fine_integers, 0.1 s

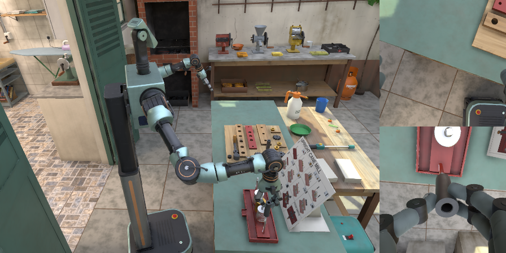R 466 -594 226, 4 -2 -100, 99 -14 5, 11, tips 0 -14 144, 12 14 145, -12 17 146. L 542 488 310, 44 0 -90, 0 -100 0, 126, tips 0 75 145, 12 -74 147, -12 -74 147. Base. Camera -1 -1255 1100, 18 83 -53, 97 -24 -4
46629,-59364,22645,23360,20340,321,1145,0,-1351,14399,1152,1355,14529,-1151,1652,14605,54175,48846,31022,30592,2,7068,12610,0,7513,14545,1151,-7406,14654,-1151,-7406,14654,0,0,0

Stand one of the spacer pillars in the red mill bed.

46593,-59384,21866,23370,20332,320,0,0,1361,12886,1152,-644,13526,-1151,-1040,13216,54185,48851,31025,30591,1,7071,12610,0,7514,14544,1152,-7408,14653,-1151,-7408,14653,-9,-12,-2
